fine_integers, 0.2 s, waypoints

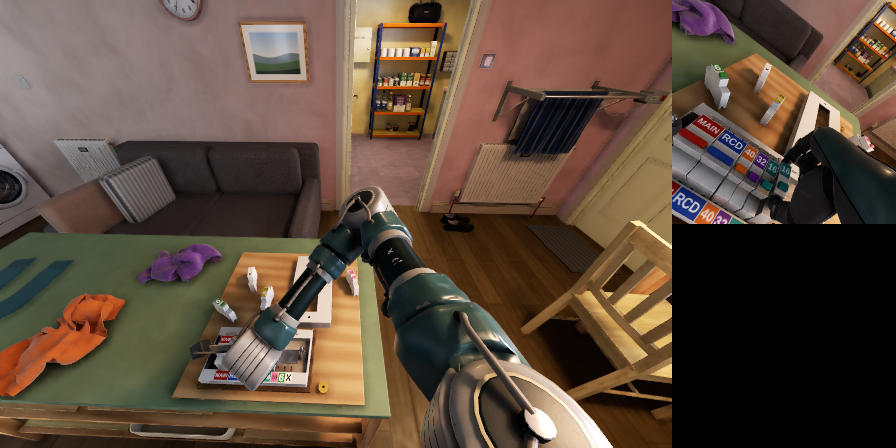R 423 -88 893, 5 7 -100, 77 -63 -1, 21, tips 14 24 122, 15 75 125, 6 45 62, -10 43 56, -22 42 51. Base. Camera 119 -58 1489, 61 -49 -62, -63 -78 0
42349,-8786,89321,-28005,-13244,-1134,2136,1368,2365,12240,1503,7480,12547,606,4523,6250,-979,4268,5608,-2183,4172,5064,0,0,0

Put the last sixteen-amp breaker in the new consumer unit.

42206,-8643,89547,-28070,-13297,-1132,704,1581,4144,11865,1825,4852,11846,608,4526,6242,-989,4290,5604,-2149,4174,5053,-1,8,-2
